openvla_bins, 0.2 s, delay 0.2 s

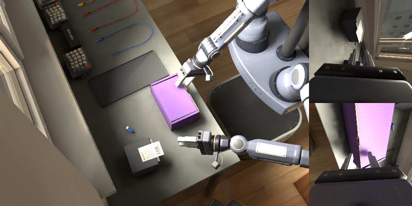R 123 -85 1524, -45 58 69, -78 12 -61, 47. L 107 152 1391, -94 -2 33, -26 -58 -77, 23. Base. Camera 1431, -4 -43 -90

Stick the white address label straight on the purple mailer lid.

121 124 117 122 139 120 15 117 136 128 145 123 130 52 128 128 128
